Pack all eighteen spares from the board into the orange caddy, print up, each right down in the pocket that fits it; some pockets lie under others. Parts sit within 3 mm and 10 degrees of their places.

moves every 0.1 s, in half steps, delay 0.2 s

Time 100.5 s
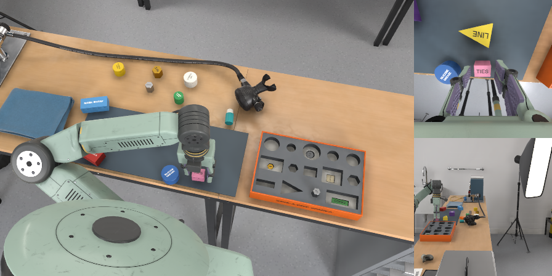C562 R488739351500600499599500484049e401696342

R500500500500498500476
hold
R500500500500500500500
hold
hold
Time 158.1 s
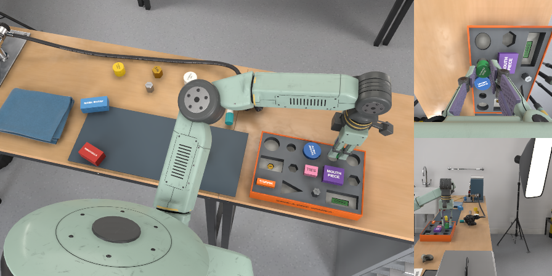C562 R581726361501600500476501403028e493685371

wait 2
R498514501
R499526503
R499530503
R500524500
R499520498
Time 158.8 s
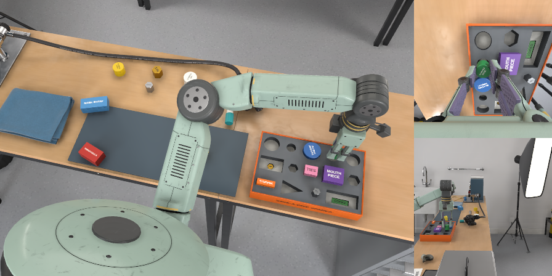C562 R580729362500600501476501403028e492686371

R500520500
R500520500
R500518500
hold
hold
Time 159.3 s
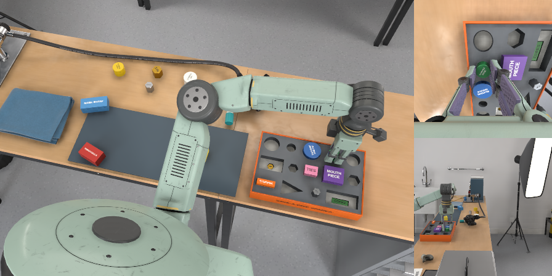C562 R580734362500600500476501403028e492689373

hold
R500500500500500500515
R500500500500500500506
hold
hold
R500492500
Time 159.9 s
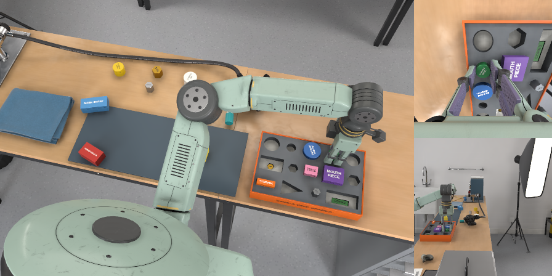C562 R580735362500600500476501403033e491689373

R500478500
R495452504
R487424510
R467414525500500500523
R444422541
